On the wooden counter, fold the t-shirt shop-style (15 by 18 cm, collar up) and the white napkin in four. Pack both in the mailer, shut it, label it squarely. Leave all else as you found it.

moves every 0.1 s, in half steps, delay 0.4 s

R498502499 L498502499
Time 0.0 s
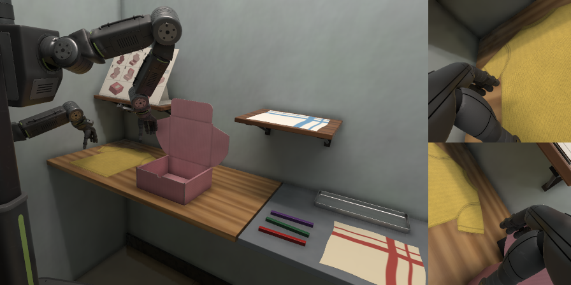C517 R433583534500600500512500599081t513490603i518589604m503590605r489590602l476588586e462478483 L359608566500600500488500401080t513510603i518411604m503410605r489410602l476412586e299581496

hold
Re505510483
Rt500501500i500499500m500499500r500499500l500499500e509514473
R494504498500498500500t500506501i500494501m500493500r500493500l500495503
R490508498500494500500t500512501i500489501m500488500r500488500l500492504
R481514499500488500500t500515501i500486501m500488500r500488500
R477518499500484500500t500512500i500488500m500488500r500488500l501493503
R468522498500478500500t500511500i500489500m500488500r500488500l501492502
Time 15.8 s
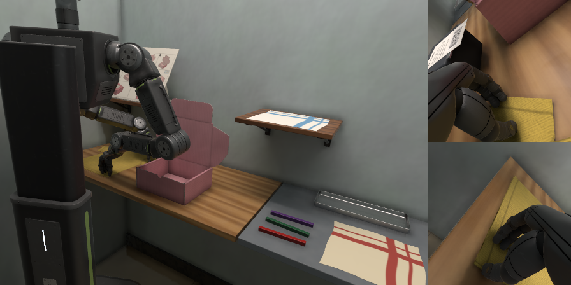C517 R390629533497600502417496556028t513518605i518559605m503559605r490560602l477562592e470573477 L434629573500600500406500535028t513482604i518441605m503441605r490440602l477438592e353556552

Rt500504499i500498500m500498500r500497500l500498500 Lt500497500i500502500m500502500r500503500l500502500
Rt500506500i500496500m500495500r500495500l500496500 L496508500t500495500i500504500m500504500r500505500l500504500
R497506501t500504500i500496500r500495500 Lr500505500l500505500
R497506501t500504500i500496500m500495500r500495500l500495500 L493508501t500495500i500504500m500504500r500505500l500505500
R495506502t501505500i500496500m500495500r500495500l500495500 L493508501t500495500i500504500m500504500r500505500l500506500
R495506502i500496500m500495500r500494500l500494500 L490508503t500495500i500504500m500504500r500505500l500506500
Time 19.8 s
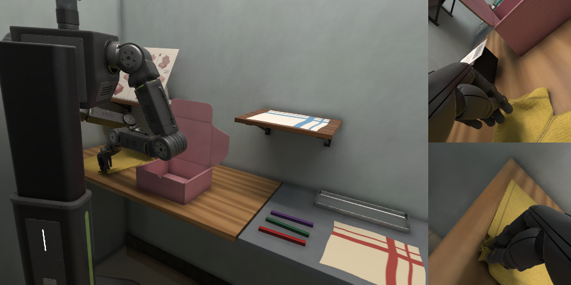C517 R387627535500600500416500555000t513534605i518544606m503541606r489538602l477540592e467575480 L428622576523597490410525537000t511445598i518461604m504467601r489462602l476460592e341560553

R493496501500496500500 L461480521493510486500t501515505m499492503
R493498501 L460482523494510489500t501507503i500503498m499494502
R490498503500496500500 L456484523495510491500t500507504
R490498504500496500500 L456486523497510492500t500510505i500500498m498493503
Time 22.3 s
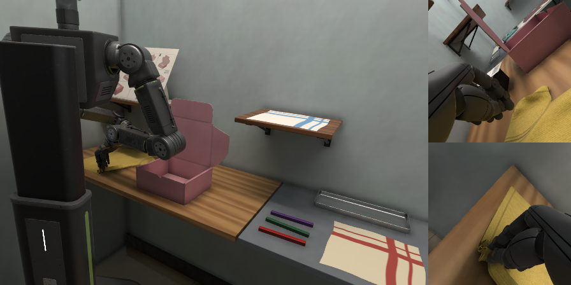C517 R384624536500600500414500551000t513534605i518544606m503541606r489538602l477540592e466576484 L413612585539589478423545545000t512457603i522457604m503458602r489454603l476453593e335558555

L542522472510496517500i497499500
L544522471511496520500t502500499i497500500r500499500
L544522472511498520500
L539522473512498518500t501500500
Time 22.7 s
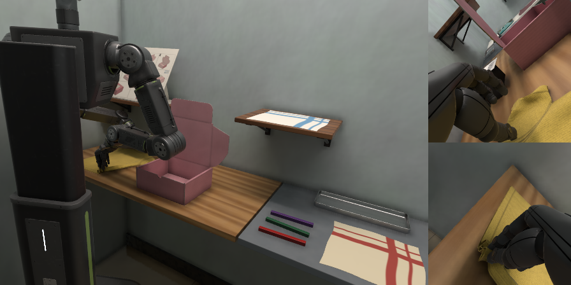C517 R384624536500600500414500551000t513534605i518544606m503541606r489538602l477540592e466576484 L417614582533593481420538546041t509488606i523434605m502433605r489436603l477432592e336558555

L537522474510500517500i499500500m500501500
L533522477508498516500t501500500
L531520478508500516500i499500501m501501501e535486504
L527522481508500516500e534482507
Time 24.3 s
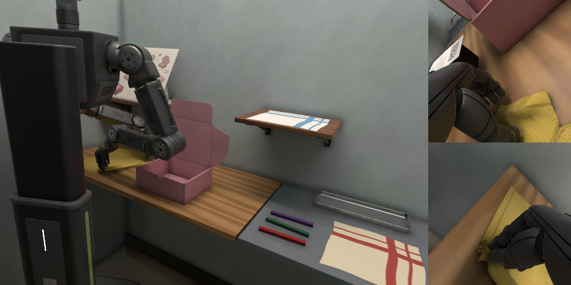C517 R384624536500600500414500551000t513534605i518544606m503541606r489538602l477540592e466576484 L433627571505600497412506547042t512488605i518433606m504434606r489433602l477431592e353555554

hold
L498508499t501499500
hold
Li500501500m500501500r500501500
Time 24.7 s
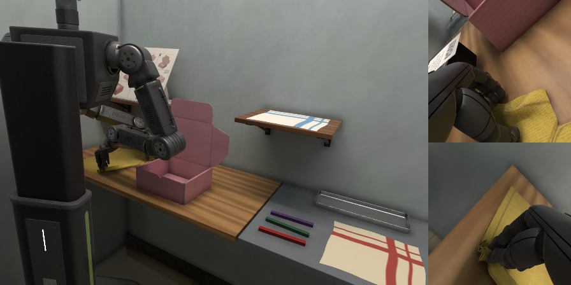C517 R384624536500600500414500551000t513534605i518544606m503541606r489538602l477540592e466576484 L433629571505600498412505547042t512488604i518433606m504434606r489433602l477431592e354555553

L498508499t500495501i500506500m500506500r500505500l500504500
L496508500
Lt500495500i500506499m500506499r500505500l500504500
L496508500t500495500i500507500m500506500r500505500l500504500
L496508500t500495500i500506500m500505500r500506500l500505500
L495508502t500495500i500505500m500505500r500506500
L493508501500500500500t500494500i500507500m500505500r500506500l500505500
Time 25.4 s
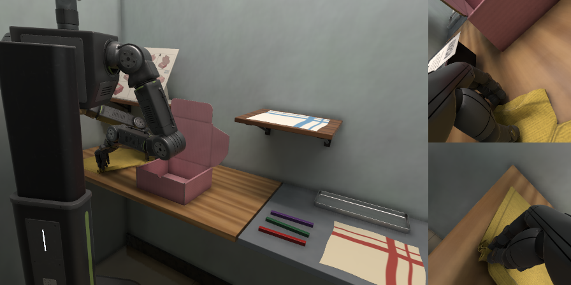C517 R384624536500600500414500551000t513534605i518544606m503541606r489538602l477540592e466576484 L433629572504600498412505547037t512487605i518437606m504438606r489437602l477434592e354555553

Lt500494500m500505500r500506500l500505500
L494508500t500494500i500506500m500505500r500506500l500505500
L496508500t500494500i500507500m500505500r500506500l500505500
L496508500t500493500i500507500m500505500r500506500l500506500
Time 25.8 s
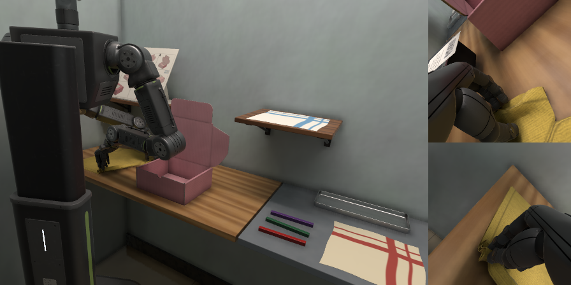C517 R384624536500600500414500551000t513534605i518544606m503541606r489538602l477540592e466576484 L433629572504600498412505547027t513485605i518445606m504445605r489443602l477439592e354555553

L496508500t500492500i500507499m500505500r500506500l500506500
L493508501t500492500i500508498m500506500r500506500l500506500
Lt500492499m500506499r500506499l500506500
L493508501t500491499m500506499r500506499l501506500
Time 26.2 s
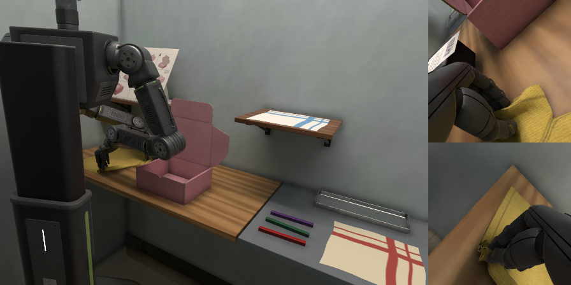C517 R384624536500600500414500551000t513534605i518544606m503541606r489538602l477540592e466576484 L432629572504600498412504547017t513481605i518452606m504451606r489451603l477445592e353555554

Lt500494499l501506500
L496508500t502479492i498510495m500504497l501505500
Lt505464482i496519490m500509495
Lt507457472i496524485m501512493
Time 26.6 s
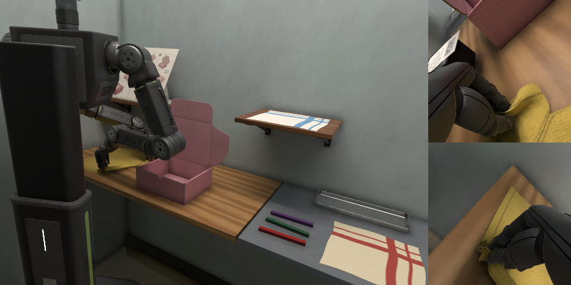C517 R384624536500600500414500551000t513534605i518544606m503541606r489538602l477540592e466576484 L431629573504600498412504547003t512475605i518460605m504458606r489458602l476453592e353555554

Lm500512493
hold
hold
Lt507458473m502512493
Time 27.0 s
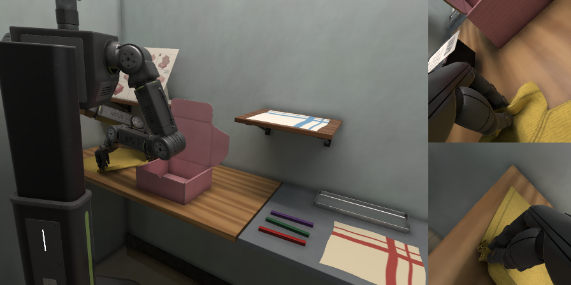C517 R384624536500600500414500551000t513534605i518544606m503541606r489538602l477540592e466576484 L431629573504600498412504547000t512471605i517460605m505459605r489462602l477459592e352555554

hold
Lm502512493
hold
hold
L498504499499500497500
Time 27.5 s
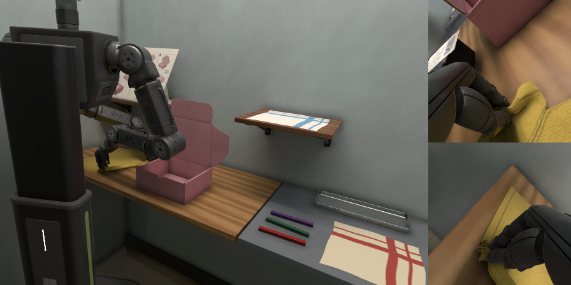C517 R384624536500600500414500551000t513534605i518544606m503541606r489538602l477540592e466576484 L430629573504600498412504547000t512469604i518460605m503461605r489462602l477460592e352555554

L496500498498500495500
L493494501495500491500
L490488503494500489500
L487482505491500485500
L484476507490500481500t507459472
L484476507489500480500
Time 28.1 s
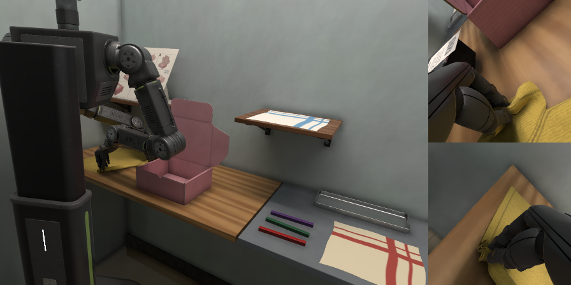C517 R384624536500600500414500551000t513534605i518544606m503541606r489538602l477540592e466576484 L430629573505600497412506547000t512469604i518460605m503460605r489462602l477460592e352556554

L484474508489500480500
L481474510489500480500
L478474512489500480500
L475474514489500478500
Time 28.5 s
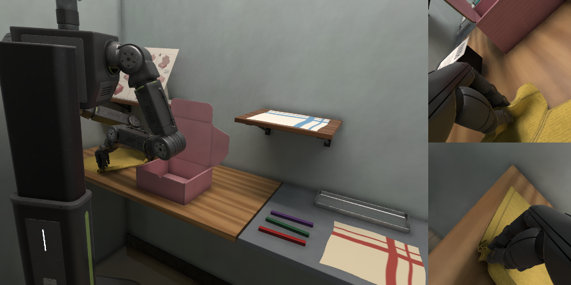C517 R384624536500600500414500551000t513534605i518544606m503541606r489538602l477540592e466576484 L429626574513599493413515547000t512469604i518460605m503460605r489462602l477460592e348557554

L471472514489502478500
L468474515489502478500
L467474517490502481500
L464478520492502484500
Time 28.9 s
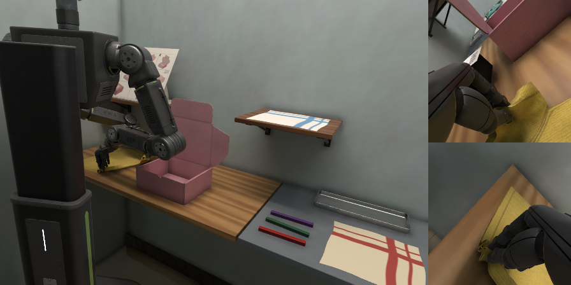C517 R384624536500600500414500551000t513534605i518544606m503541606r489538602l477540592e466576484 L426622576523596487415527546000t512469604i518460605m503460605r489462602l477460592e343558554

L461480521494504489500
L458484524495504491500
L455486525497504492500
L459488522496502494500e480488511
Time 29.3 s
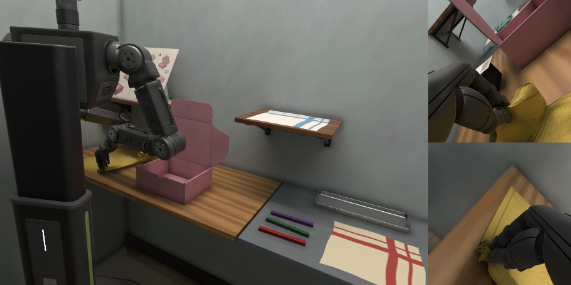C517 R384624536500600500414500551000t513534605i518544606m503541606r489538602l477540592e466576484 L422617578533592482419538545000t512469604i518460605m503460605r489462602l477460592e339559554

L465492518498502495500
L476494512
L487498505
hold
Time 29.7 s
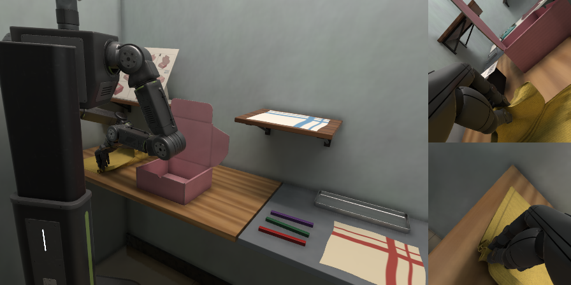C517 R384624536500600500414500551000t513534605i518544606m503541606r489538602l477540592e466576484 L416614582538590478422544545000t512469604i518460605m503460605r489462602l477460592e336558555

hold
hold
L498502499
R498502499499500497500 L493504501
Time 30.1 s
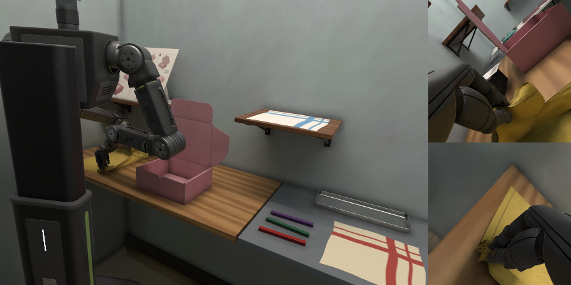C517 R384624536500600500414500551000t513534605i518544606m503541606r489538602l477540592e466576484 L412613584539589477423545545000t512469604i518460605m503460605r489462602l477460592e334557556

R496502500498500495500 L487506505
R492502503495500491500 L478510511
R490502504494500489500 L472512516
R487502505493500486500 L466514519
R487504505493500486500 L464518520
R485504505493500486500 L466518519
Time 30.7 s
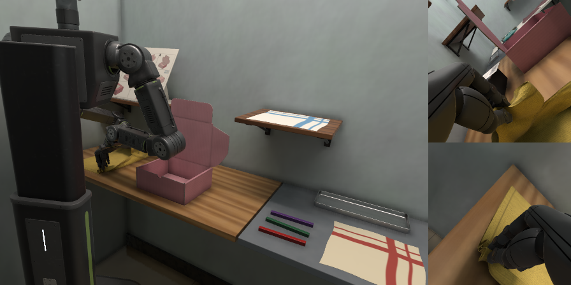C517 R384624536501600499414501551000t513534605i518544606m503541606r489538602l477540592e466576484 L411613584539589477423545545000t512469604i518460605m503460605r489462602l477460592e333557556

R488504504493500486500 L466520519
R488504504493500486500 L472520516
R488506504491500485500 L472524516501498503500
R488508504491500485500 L472526515502498505500
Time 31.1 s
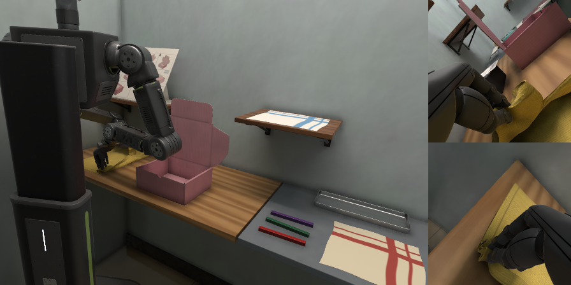C517 R383625537507600496414508550000t513534605i518544606m503541606r489538602l477540592e462578487 L407615587539589477423545545000t512469604i518460605m503460605r489462602l477460592e334556557

R488508504492500484500 L472530515503498508500
R488508504492500484500 L475530514503498508500
R490510504492500484500 L476530512503496508500
R490510504491500485500 L478530512505496509500
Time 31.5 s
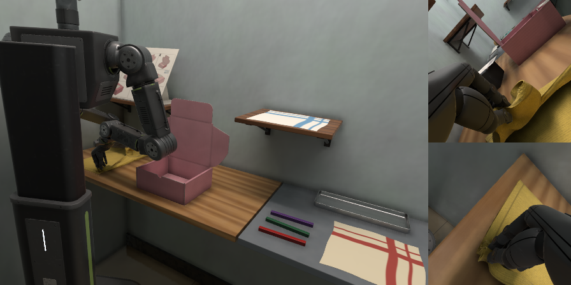C517 R381625538514599492415517550000t513534605i518544606m503541606r489538602l477540592e457579490 L402618590539589477423545545000t512469604i518460605m503460605r489462602l477460592e336555557

R492510503493500486500 L481528510
R493508501 L484522507504498506500e531488504
R496506500497500492500 L490516503502498505500e516494502
hold
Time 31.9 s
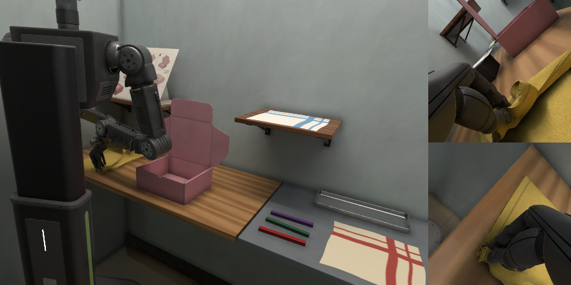C517 R380626538523596487417526549000t513534605i518544606m503541606r489538602l477540592e452580493 L398623593536591479421542544000t512469604i518460605m503460605r489462602l477460592e340554558

hold
L498502499502500501500
Le498500499
hold
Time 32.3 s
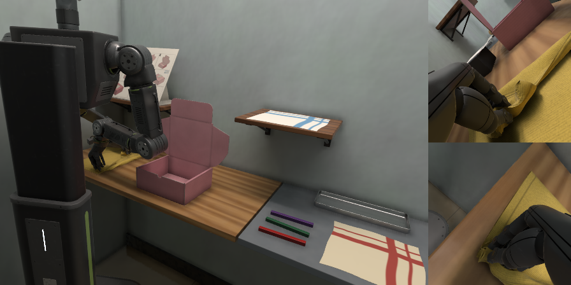C517 R379627539528594483419533548000t513535605i518544606m503541606r489538602l477540592e448581496 L395626594534592481419539544000t512469604i518460605m503460605r489462602l477460592e345552559

hold
hold
hold
hold
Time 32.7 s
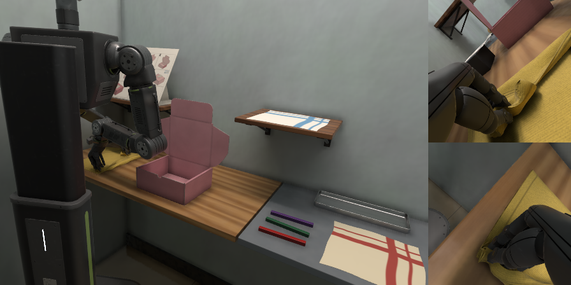C517 R379627539530594483419534548000t513535605i518544606m503541606r489538602l477540592e447581497 L395627594533593482418537544000t512469604i518460605m503460605r489462602l477460592e344553559

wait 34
R499502497501500503500t506540474i497476487m502489493r500502501l499501500 L500502500t506462476i496522487m501510493r500498501l499499500
Rt503522489i498490495m501500497r499509501l498508501 Lt503479490i499506497m501499498r499492501l498493501
R499502497502500505500t501497498i499506499m500511499r500514501l500513501 L500502500501500503500t501501499i500489500m500487500r500486501l499484500e496502500
R501502498503500508500t500487500i500514500m501514500r500515500l500516500 Lt500510500i500484501m499487500r500485500l501484500e477508499
R500502500507500509500t500484500i500512499m501514500l501510499 L498500499502500505500t500514501i499483499m499485500r501491500l501490499
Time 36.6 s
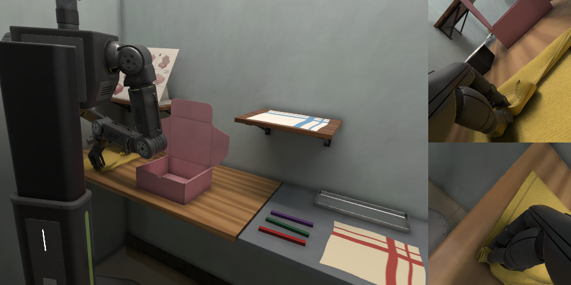C517 R379627539530594483419534548000t513535605i518544606m503541606r489538602l477540592e447581496 L395627594533593482418537544000t512469604i518460605m503460605r489462602l477460592e345552559

R500500500508500512500t500487500i500509499r500506499l501505499 L498500499502500505500i499490499m500491500r501492499l501494499
R500500500508500512500t500496500i500506499m500503500l501503499 L496500498504500506500t500504501i499497500m500496501
R498500499507500514500 L498500499504500506500m500500501r500497500
R498502499507500514500t500504500i500504500m500501500r500499500l500499500 L498500499505500509500t500499500i500502500m500501500
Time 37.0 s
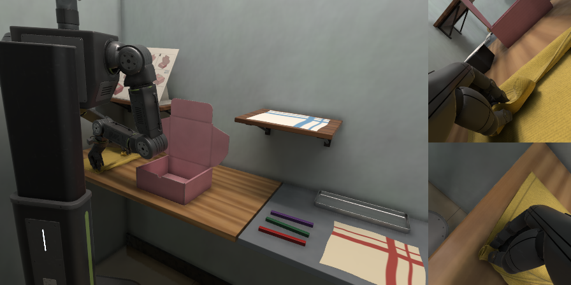C517 R379627539527595484418532548005t513532604i517550606m503550605r489551603l476552593e448581496 L395627595532593483418537544007t513470603i519451605m504450605r489449603l476446593e344552559

R498502499509500515500t501511498i500497500m500499500r500497500 L496500498505500509500i500501500
R496502500510500517500t500500501i500500501r500500501l500501500 L496500500505500509500
R495500502510500517500t500497501i500498501 L493500501506500511500
R492502503511502520500t500502499r500499500l500499500 L490502504507500514500
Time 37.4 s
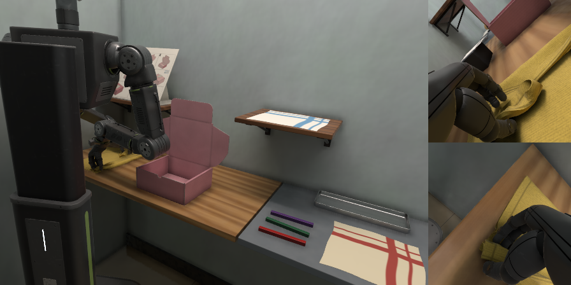C517 R378627539521597488416525549025t513521604i517559604m503558605r489557602l477558592e451581494 L394627595529594484417533545026t513480605i517441605m503441606r490442602l477441592e339554559

R487502505513502521500t500498500i500498500r500501500l500501500 L489502506510500517500
R484504508512504522500 L484502508511502520500
R481504510512504522500i500499500l500501500 L483500510511502520500
R481504510511504520500 L480500511510502519500
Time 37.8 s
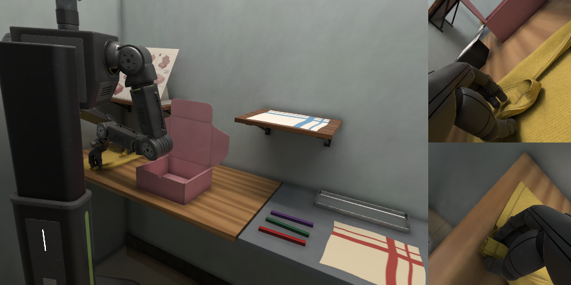C517 R377627540513599492415515550021t513524605i517559605m503557605r489556603l477558592e454580491 L394627595524596487416528546024t513479604i518442605m503442605r489442602l477441592e335554559

R478502511512504518500 L480502511508502516500
R478502512511504515500 L480502511507502514500
R475500514510504513500 L480500511506502511500
R475500514506504511500 L478500512505502509500
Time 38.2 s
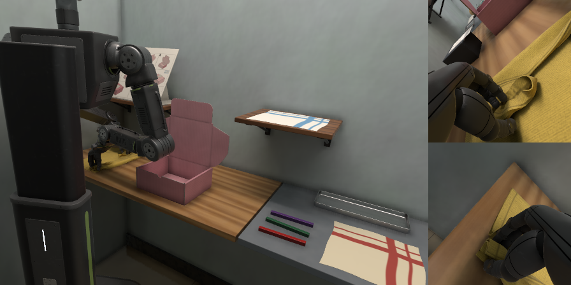C517 R375627541502600499414503552021t513523605i517557605m503557605r489557602l477559592e456580489 L391627597515599492414517547024t513479604i518442605m503442605r489442602l477441592e331553560

R474500515505504509500 L478500512504504506500
R475500514505504509500 L480500511502502505500
R478498512504506506500 L484500508503502503500
R483492510503506503500 L490496504500502500500
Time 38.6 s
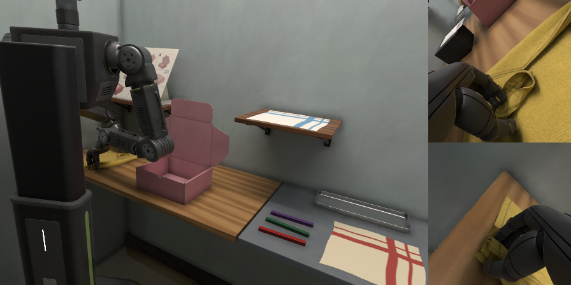C517 R371627544493600504416492553021t513523605i517557605m503557605r489557602l477559592e455580488 L388627599507600496413508549024t513479604i518442605m503442605r489442602l477441592e330552561

R489484506502506501500 L493492501498502495500
R490474504 L496488500494500489500
R492468503500504500500 L497484501493500486500
R493468501500504500500 L498486499491500485500
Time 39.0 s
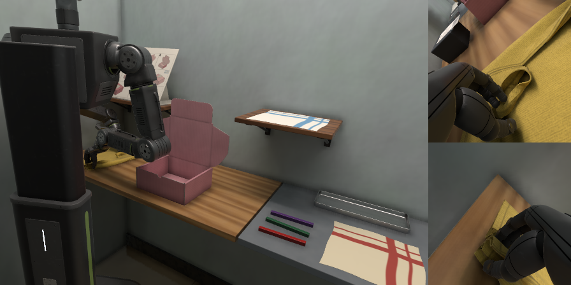C517 R367627546489599507417487555021t513523605i517557605m503557605r489557602l477559592e452581488 L385627601504600497414505550024t513479604i518442605m503442605r489442602l477441592e329551562

R495474502500504500500 L498488499493500486500
R497482501 L499492497
hold
hold
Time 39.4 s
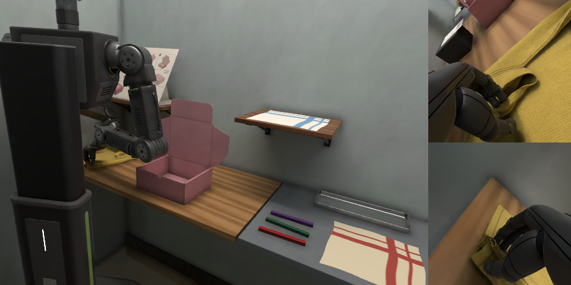C517 R366624547489599508419486557022t513523605i517557605m503557605r489557602l477559592e450581487 L384625601508600495414509550024t513479604i518442605m503442605r489442602l477441592e329550562

hold
hold
R502506496
R504510495
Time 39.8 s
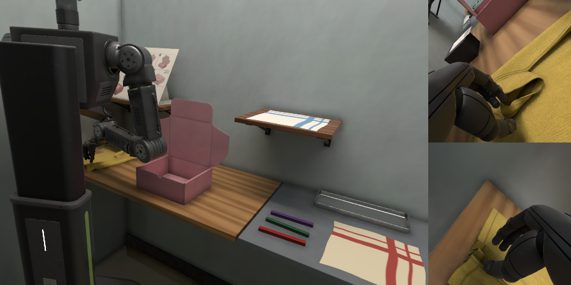C517 R365620548489599508420486558022t513523605i517557605m503557605r489557602l477559592e449581487 L384623601514599492415516550024t513479604i518442605m503442605r489442602l477441592e329551562

R507516492
R507520492499500497500
R510524491
R510526491
R509526493
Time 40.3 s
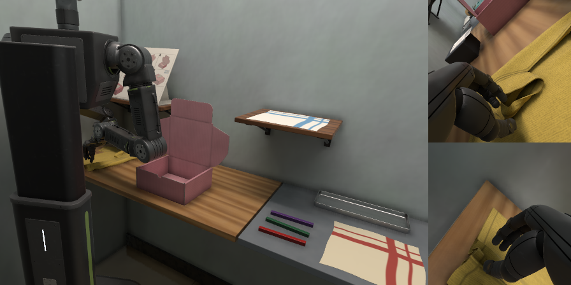C517 R365620548489599508420486558022t513523605i517557605m503557605r489557602l477559592e449581487 L384623601514599492415516550024t513479604i518442605m503442605r489442602l477441592e329551562

R507524494
R504524495
R502524494
R502520496
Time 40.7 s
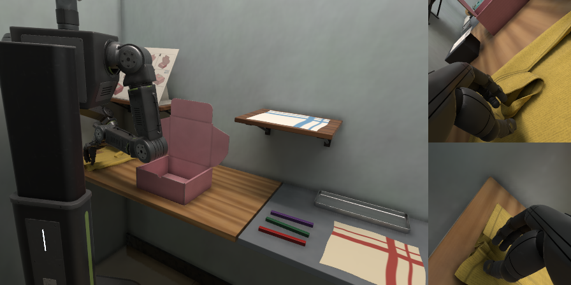C517 R367623547490599508420487559022t513523605i517557605m503557605r489557602l477559592e450581486 L384623601514599492415516550024t513479604i518442605m503442605r489442602l477441592e329551562

R502516496
R503512497
R506510496t500499500
R509508493498500499500
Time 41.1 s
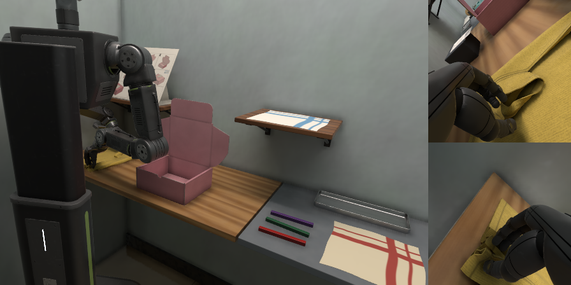C517 R367627546490599508420487559022t513523605i517557605m503557605r489557602l477559592e450581486 L384623601514599492415516550024t513479604i518442605m503442605r489442602l477441592e329551562

R513508490t500497500
R516508487t500496501
R519506486t500494501
R521506485
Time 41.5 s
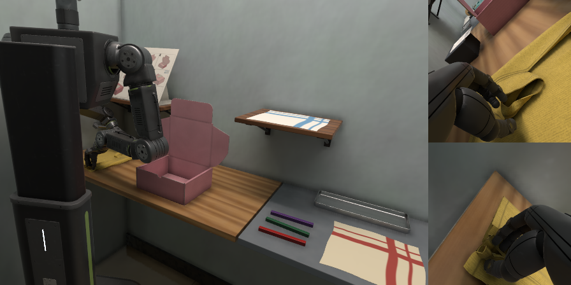C517 R368628546490599508420487559020t513524604i517557605m503557605r489557602l477559592e451581486 L384623601514599492415516550024t513479604i518442605m503442605r489442602l477441592e329551562

R522506483t500492502
R522506483t500492502
R522506483t500491502
R524506484
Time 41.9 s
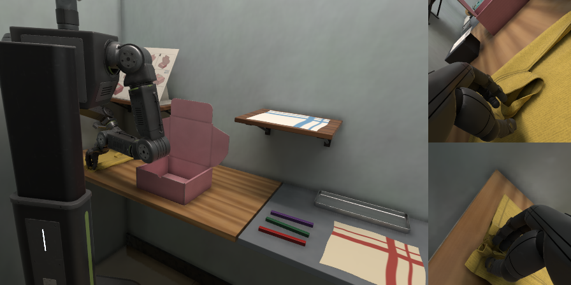C517 R370628545490599507420488559018t513526603i517557605m503557605r489557602l477559592e452581485 L384623601514599492415516550024t513479604i518442605m503442605r489442602l477441592e329551562

R521506485t499491501
R521508485t499491501
R518508488t499491501
R515508491
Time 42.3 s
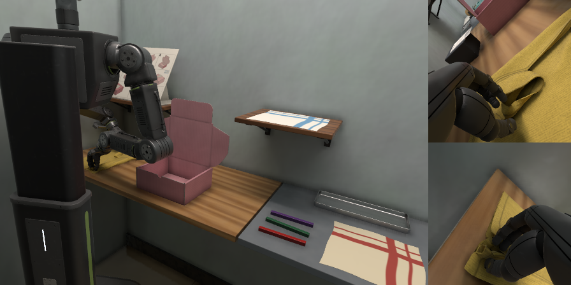C517 R373628542490599507420488559019t513525604i517557605m503557605r489557602l477559592e456580483 L384623601514599492415516550024t513479604i518442605m503442605r489442602l477441592e329551562

R510508491t500491502
R507504494
R504500495
R503492497
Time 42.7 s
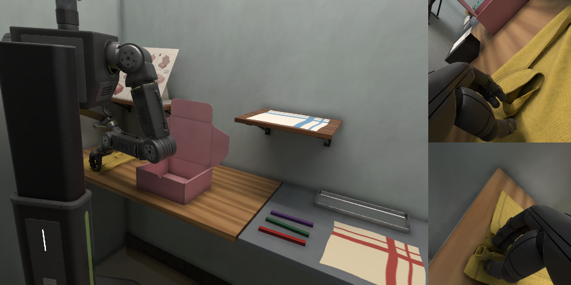C517 R376628541490599507420488559021t512523604i517557605m503557605r489557602l477559592e458579481 L384623601514599492415516550024t513479604i518442605m503442605r489442602l477441592e329551562

R503484497
R501472498
R501466498t501500499
R499466497t500506499
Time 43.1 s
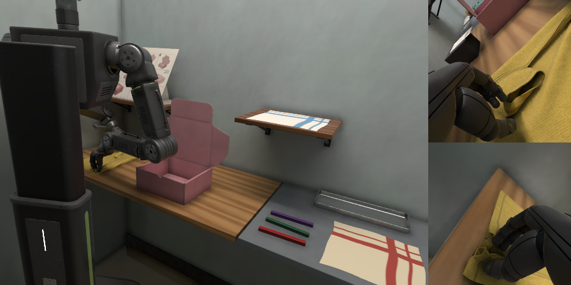C517 R377628540490599507420488559023t512521605i517557605m503557605r489557602l477559592e459578480 L384623601514599492415516550024t513479604i518442605m503442605r489442602l477441592e329551562

R501472498t500507499
hold
hold
hold
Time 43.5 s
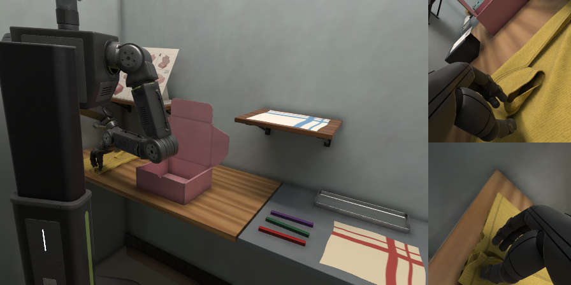C517 R377624540490599507420488559029t512515606i517557605m503557605r489557602l477559592e460578480 L384623601514599492415516550024t513479604i518442605m503442605r489442602l477441592e329551562

hold
hold
hold
Le507510492
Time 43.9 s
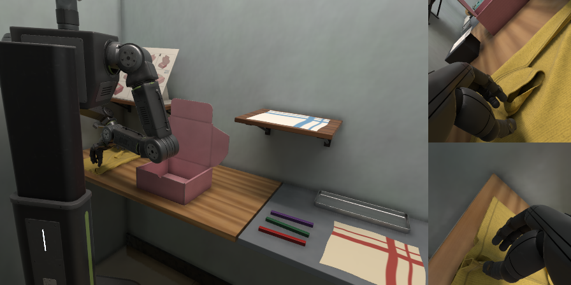C517 R377621540490599507420488559023t513521605i517557605m503557605r489557602l477559592e461578480 L384623601514599492415516550024t513479604i518442605m503442605r489442602l477441592e329551562

Le512518486
Le514524482
L498502499e514524482
Le512520486
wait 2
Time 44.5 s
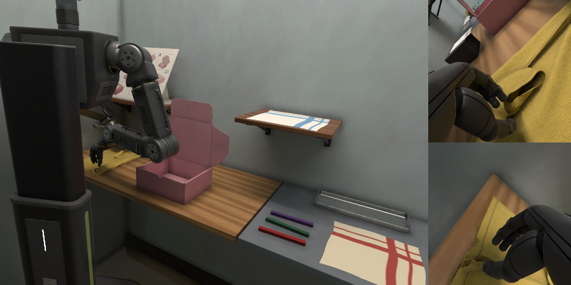C517 R377621540490599507420488559022t513522605i517557605m503557605r489557602l477559592e461578480 L384623601514599492415516550024t513479604i518442605m503442605r489442602l477441592e329552561

hold
hold
hold
hold
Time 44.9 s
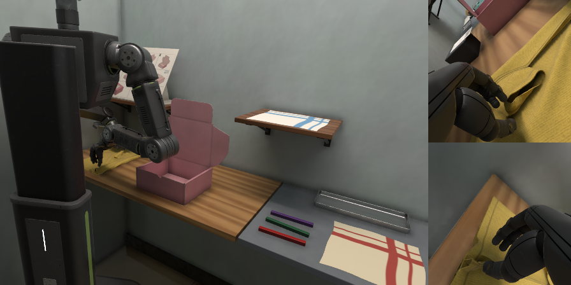C517 R377621540490599507420488559022t513522605i517557605m503557605r489557602l477559592e461578480 L384623601514599492415516550024t513479604i518442605m503442605r489442602l477440592e331555558

L505500498500494500500t500503500i500497500m500497500r500497500l500497500
L509498499499490497500
L515498500499482497500i500498500e481506494
L520496499498478495500e474506494
L520496498498472495500e468510489
L523494496497470492500e466516482
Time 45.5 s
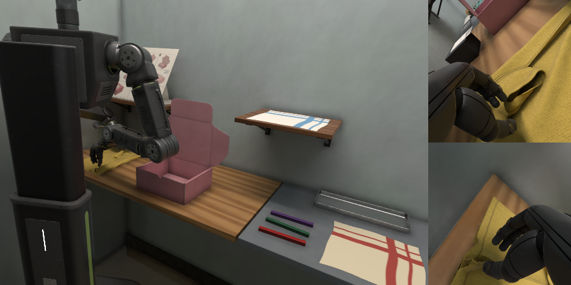C517 R377621540490599507420488559022t513522605i517557605m503557605r489557602l477559592e461578480 L384623601514599492414516549027t513480604i518441605m503441605r489440602l477439592e331555558

L525492497497466492500
L525492497497462492500
L527492498499458493500
L525492497499456491500
